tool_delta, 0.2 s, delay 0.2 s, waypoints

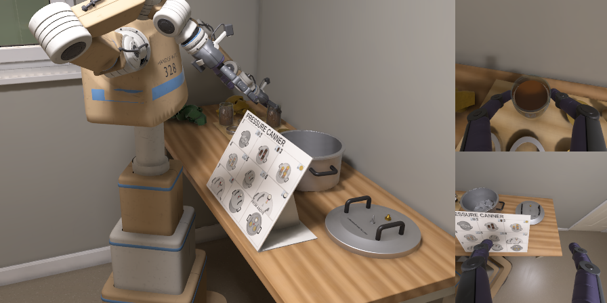R 35 334 1120, 65 74 16, 34 -9 -94, 126, tips 0 -74 146, 0 74 147. L 215 705 2082, 62 65 45, 58 0 -81, 59, tips 0 38 146, 0 -37 146. Base. Camera 801, 1 40 91, 100 -1 0

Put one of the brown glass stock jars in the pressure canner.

R501499500500500500500 L529530462500500498481t500470492i500541487 B500500500
